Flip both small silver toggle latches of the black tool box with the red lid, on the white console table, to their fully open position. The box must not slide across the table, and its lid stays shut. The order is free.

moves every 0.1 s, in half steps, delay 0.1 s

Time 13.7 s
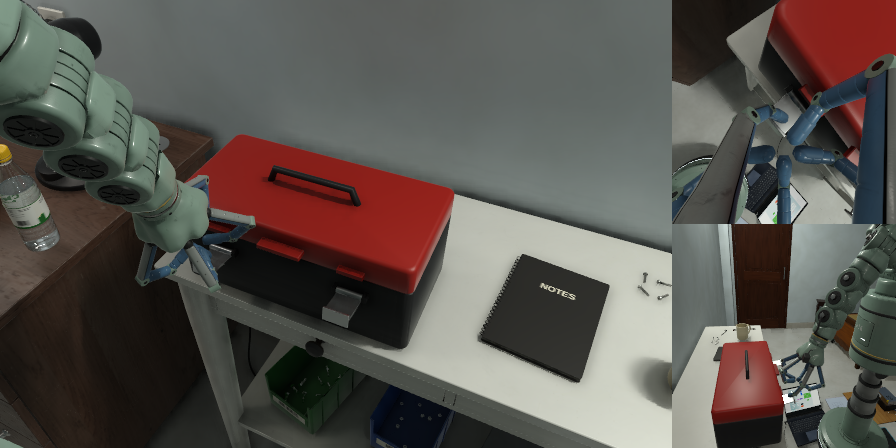C541 R447638397507590543590512459009t500499693i515495633m509513633r491513633l485495633e426522341

R492424473
R492414460
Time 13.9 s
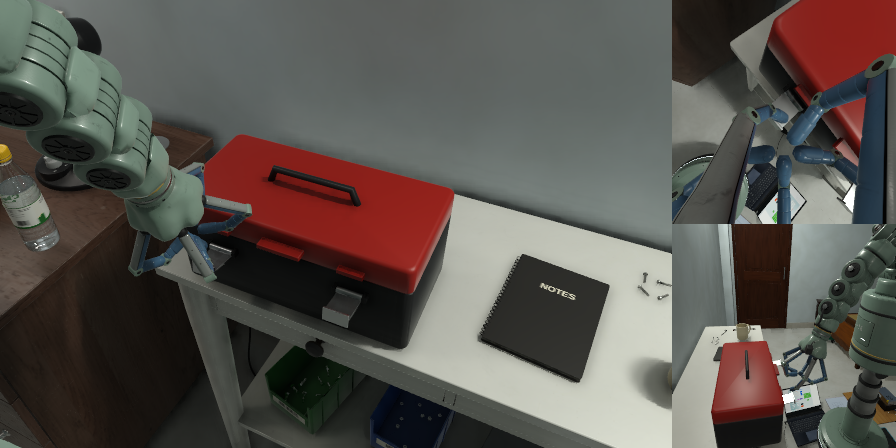C541 R447630394507590543590513459009t500500692i515495633m509513633r491513633l485495633e422515339

R490410456
R488410456
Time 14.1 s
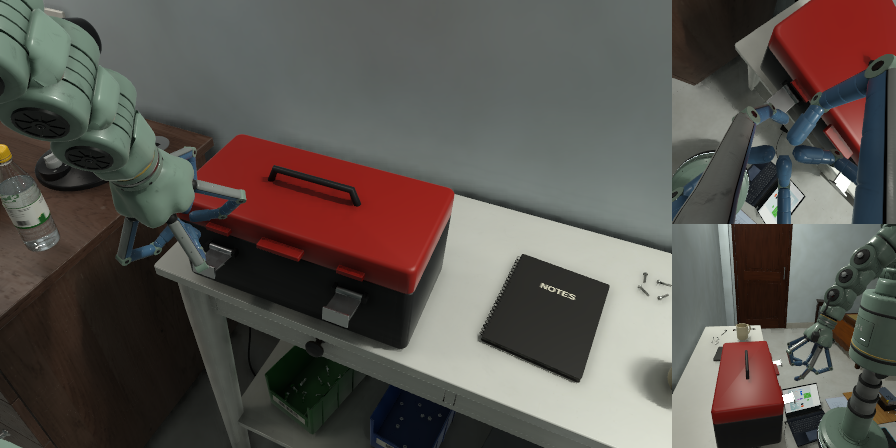C541 R446620390507590544591513459009t500500692i515495633m509513633r491513633l485495633e418508334

R490418458e475428452
R492428458
